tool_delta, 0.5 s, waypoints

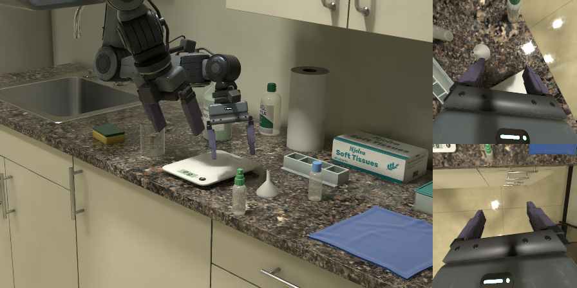R -66 425 1351, 32 93 19, 78 -14 -62, 90. L 54 592 1672, 14 94 -32, -99 13 -4, 83. Base. Camera 694, 1 32 95, 100 -2 0

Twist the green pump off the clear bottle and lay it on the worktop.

R520479548492519511496 L534495492511517513492 B500500500
